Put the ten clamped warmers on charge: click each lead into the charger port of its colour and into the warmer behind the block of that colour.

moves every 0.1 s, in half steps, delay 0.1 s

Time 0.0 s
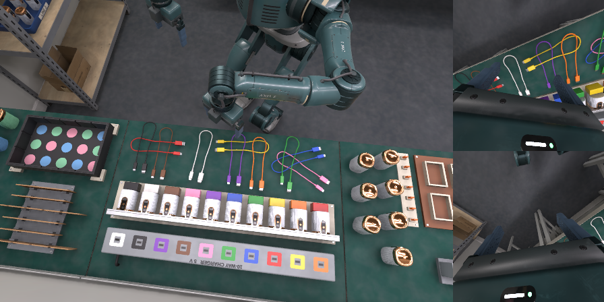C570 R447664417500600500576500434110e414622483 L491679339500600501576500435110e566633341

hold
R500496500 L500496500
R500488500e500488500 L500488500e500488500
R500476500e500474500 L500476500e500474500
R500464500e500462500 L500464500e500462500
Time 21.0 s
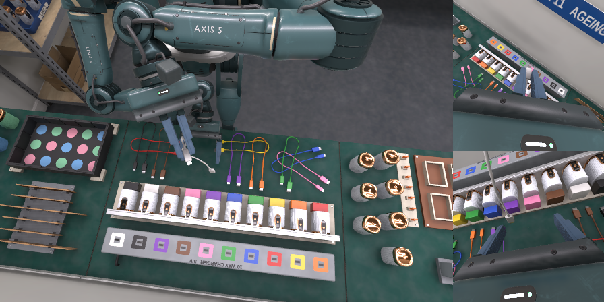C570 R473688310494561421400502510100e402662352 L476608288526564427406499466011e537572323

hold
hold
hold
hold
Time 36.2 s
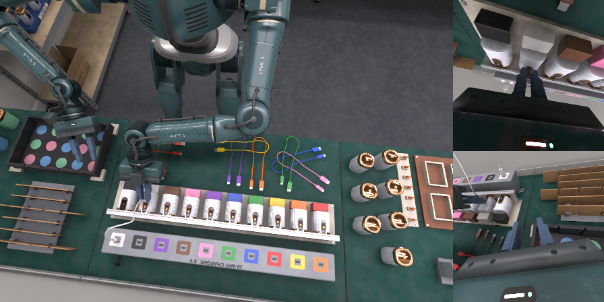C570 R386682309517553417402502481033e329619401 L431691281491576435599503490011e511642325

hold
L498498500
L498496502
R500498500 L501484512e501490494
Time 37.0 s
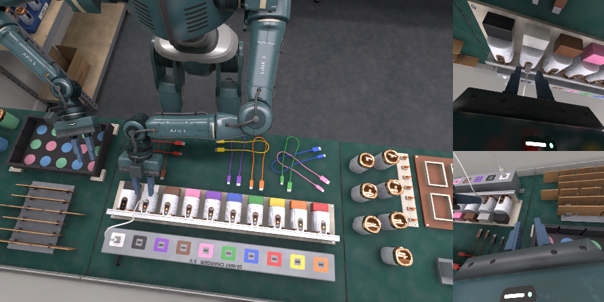C570 R387682309517553417402502481025e329619401 L432682288491576435599502489030e513639323

R536500516506508501500 L522462539493544459500e514458480
R542504521506510501500 L529482529488562444500e519444476
R544506521504510500500 L533494524487572434500e519440476
R544514523506510501500 L534500522486574430500e514440480
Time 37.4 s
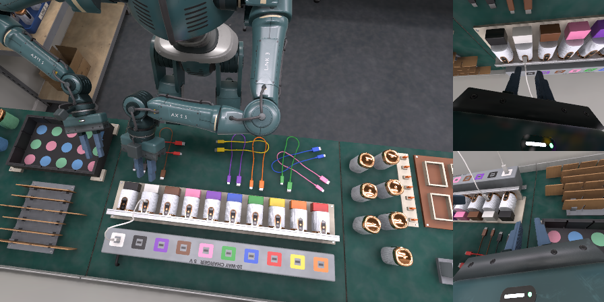C570 R395682313512556418401502487025e331626398 L437675296491574433585471456030e516628318

R544518523506510501500 L534500522486574428500e512438481
R544516523506510501500 L534498520486574426500e504434484
R544516521506510501500 L534502520487572424500e497436488
R544512521506510501500 L533508514487572424500e493436491
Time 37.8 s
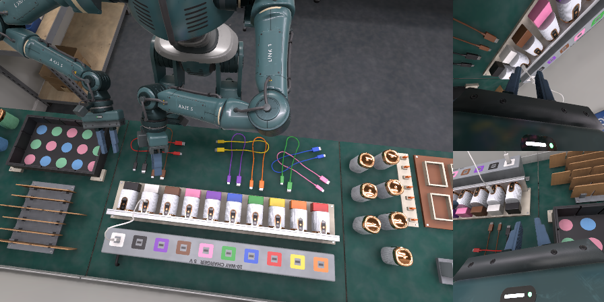C570 R404685318506560420400502495025e336637394 L444675300491570429525433430030e518615315

R544512523506510501500 L531516508487570424500e487442494
R542514521504510500500 L532524504489570424500e482446498
R536518518504508498500 L532528502489570422500e474448501
R523524513504506498500 L532528498487568422500e465454504
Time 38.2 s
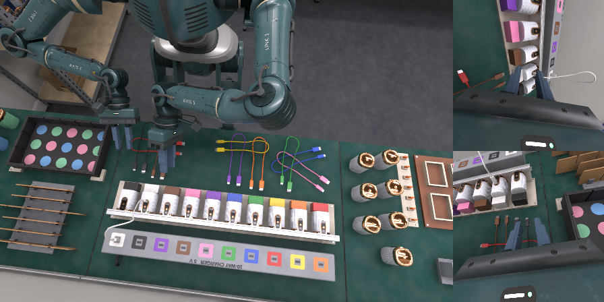C570 R413688322500563422400502502025e344648390 L451679302491567427450433444030e514602314

R509528505504504500500 L530530497487566422500e473474503
R502524500 L528530499487566422500e498510500
R502518500 L528528499489564424500e521536496
R502510502 L524524501491550439500e526542499
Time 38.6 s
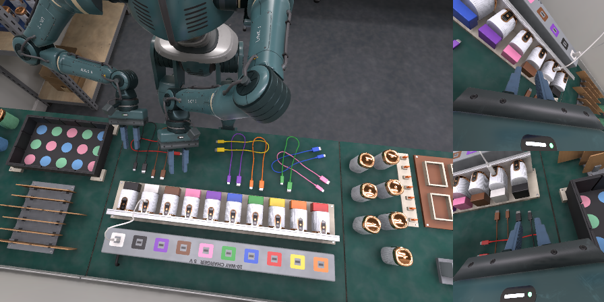C570 R415693323498564423400502504025e346651390 L457685302491564424404473488030e513602314

L516516500493534459500e526532499
R498500500 L506508501496516479500e516522500
Le502508500
L500500500500500498500
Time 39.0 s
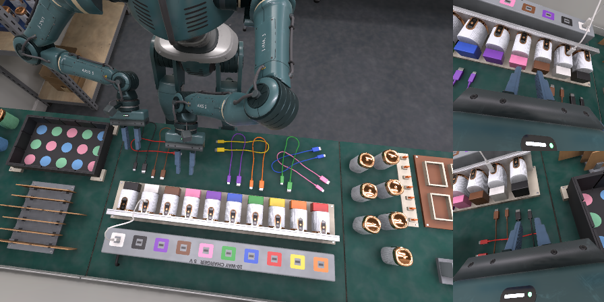C570 R415694323498564423400502504025e346652390 L460688302491563423400498510030e516607314

hold
hold
R500510486500502500500
R497522470498504500500
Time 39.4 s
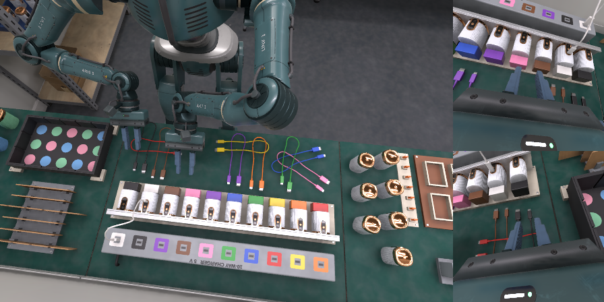C570 R415694323498564424400502504025e346652390 L460688302492563423400499510030e516607314

R497534455498504500500
R498540449500504500500
R499538458
R499532474500502498500
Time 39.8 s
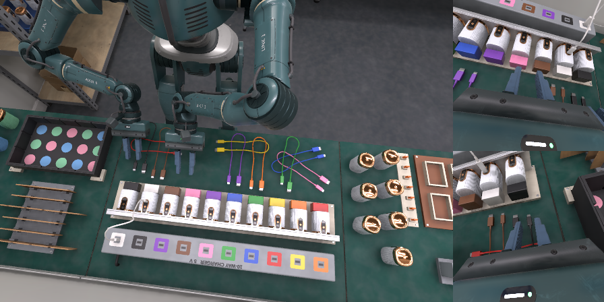C570 R415702314495564423400502508025e350655386 L460688302492563423400499510030e516607314

R499522490
R500514498
R500510500
hold
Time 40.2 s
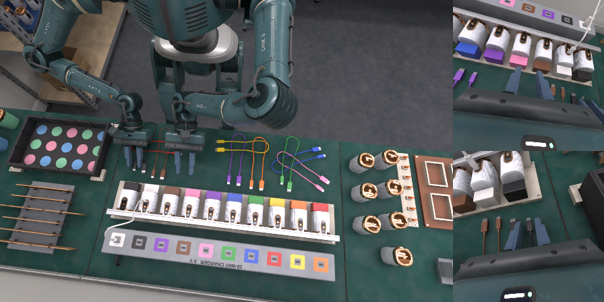C570 R414705311495563423400503508026e351656386 L460688302492563423400499510030e516607314

R500510500502500500500
hold
R500510500502500500474 L500502500500500500540
L500502500500500500540
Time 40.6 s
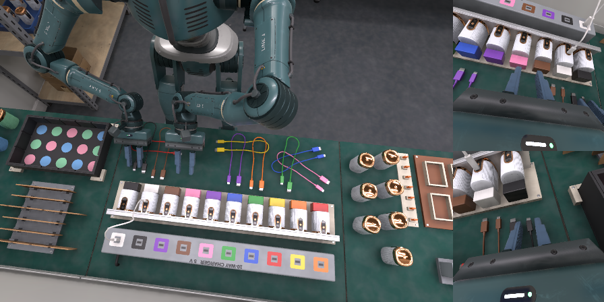C570 R414705311494563423400502509025e351656386 L460688302492563422400499510030e516607314

L500500498500500500540
R502510500 L500500498500500500540
L500500498500500500540
L500500500500500500540
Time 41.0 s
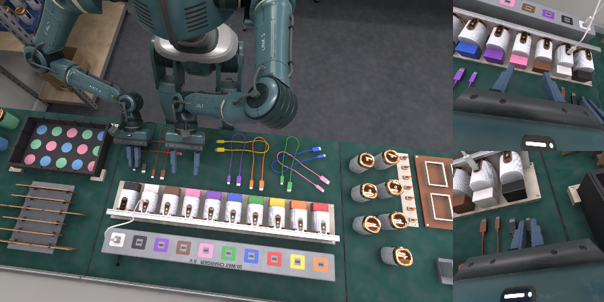C570 R414705311494563423400502509011e351656386 L460688302492562422400499510066e516607314

L500500498500500500534
hold
hold
hold
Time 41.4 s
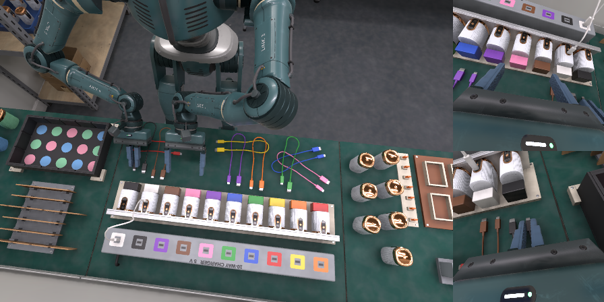C570 R414705311494563423400502509011e351656386 L460688302492562422400499510100e516607314

R502508500 L500500500
R502494500 L500500502500502500500e506508501
R502476500 L499500506500504500500e514510500
R500440498 L499496510500508500500e520512500
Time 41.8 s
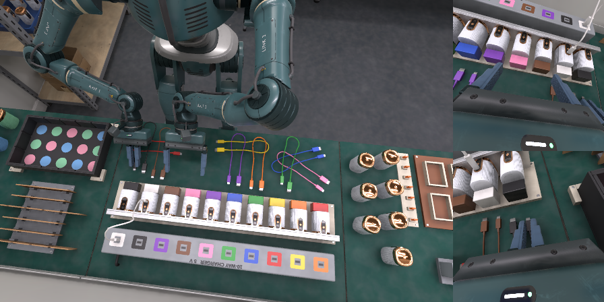C570 R414703311495564423400502508010e351655386 L460688302491562422401499511100e517608314

R500412498500502500500 L498494514500510500500e520508500
R502394498500504500500 L498496516500512500500e520508500
R502384496500506500500 L498494516500512500500e520506500
R502382496500506500500 L498494516500512500500e520504500
